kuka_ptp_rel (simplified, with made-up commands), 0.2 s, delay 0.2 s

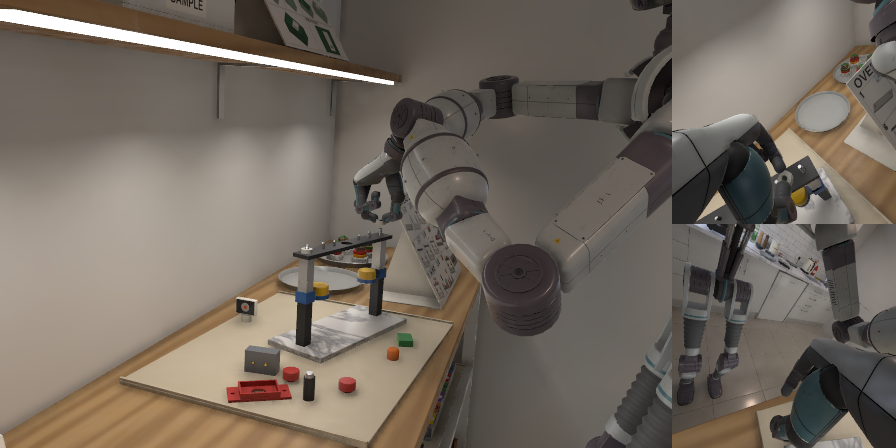R joints 104 39 -105 113 122 -62 -74, 476 -17 1032, 0 0 -100, -69 72 0, 17, tips 22 32 153, 23 84 154, 9 54 92. L joints 50 33 -32 121 42 -97 29, 617 109 1063, -9 -1 -100, -94 34 8, 5, tips 24 -38 133, 27 -73 136, 9 -55 81. Torso joints 545. Base. Camera 303 1468 1327, 28 -94 -19, -95 -30 5

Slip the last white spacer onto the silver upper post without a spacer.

R: PTP_REL {A1 -0.03, A2 0.07, A3 0.01, A4 -0.01, A5 0.03, A6 -0.03, A7 -0.10}
R: GRIP(16.8)
L: PTP_REL {A1 0.01, A2 -0.43, A3 -0.38, A4 -0.23, A5 -0.37, A6 0.23, A7 0.00}
L: GRIP(0.0)
